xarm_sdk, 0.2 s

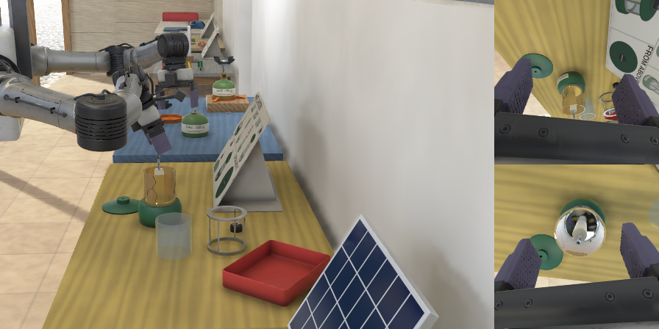R 430 -204 215, 38 3 -93, 8 -100 0, 94. L 525 69 258, 4 -15 -99, 86 -49 11, 94. Base. Camera 231 -1813 643, 25 92 -29, 97 -26 1
right.set_servo_cartesian([429.9, -203.8, 215.3, 180.0, -22.1, 4.4])
right.set_gripper_position(846)
left.set_servo_cartesian([524.8, 69.4, 257.9, 173.7, 6.4, 59.6])
left.set_gripper_position(850)
base.move(0.0, 0.0, 0.0)

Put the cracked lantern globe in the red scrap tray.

right.set_servo_cartesian([429.9, -203.7, 193.8, 180.0, -22.1, 4.3])
left.set_servo_cartesian([524.9, 69.7, 258.0, 173.7, 6.4, 59.6])
base.move(0.0, 0.1, 0.0)
